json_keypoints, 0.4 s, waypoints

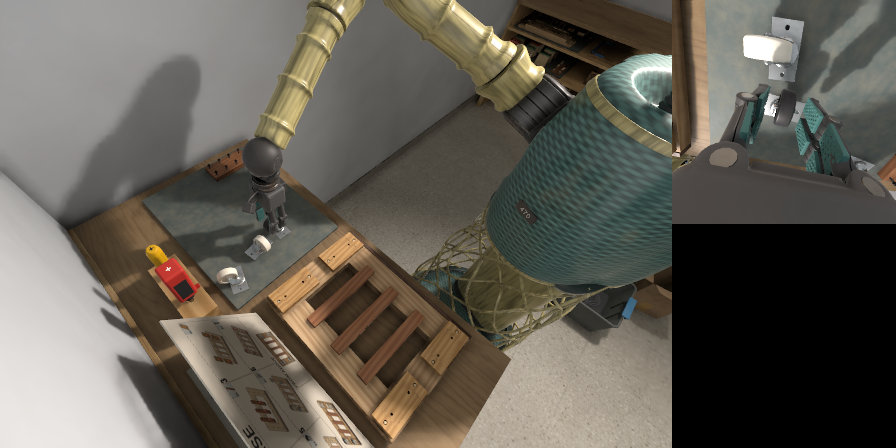R 767 -269 933, 1 0 -100, 42 -91 1, 47. Base. Camera 821 259 1652, -25 -52 -81, -94 33 8
{"arm": {"points": [765.8, -269.1, 1053.0, 752.7, -239.1, 932.8, 780.8, -299.5, 933.2]}, "base": [0.0, 0.0, 0.000]}

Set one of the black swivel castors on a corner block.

{"arm": {"points": [765.0, -269.3, 1027.0, 752.1, -239.3, 906.8, 780.2, -299.7, 907.1]}}
